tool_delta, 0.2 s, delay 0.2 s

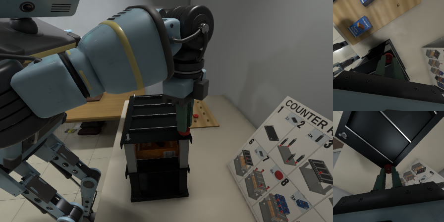R 39 231 354, 0 100 0, 54 -1 84, 17. L 15 230 596, 0 100 0, 80 0 -60, 17. Base. Camera 1307, -1 48 88, 100 2 0

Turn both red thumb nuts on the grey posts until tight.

R500500502500501405500 L501500503500500405500 B500500500
